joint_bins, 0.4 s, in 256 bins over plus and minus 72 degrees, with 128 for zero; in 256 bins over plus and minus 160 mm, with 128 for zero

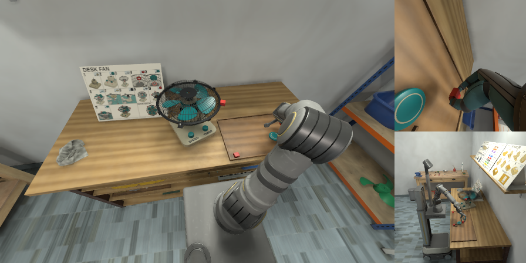R joints 57 18 16 111 -78 13 34, 408 -374 75, -17 -54 -83, 95 -30 0, 8, tips 13 24 104, 13 54 105, 6 37 54. Torso joints 492. Base. Head -9 53. Camera 13 147 606, 60 -9 -79, -15 -99 0

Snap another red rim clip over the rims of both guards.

149 118 165 130 182 128 64 0 128 128 128 128 128 128 128 128 128 128 128 128 128 128 128
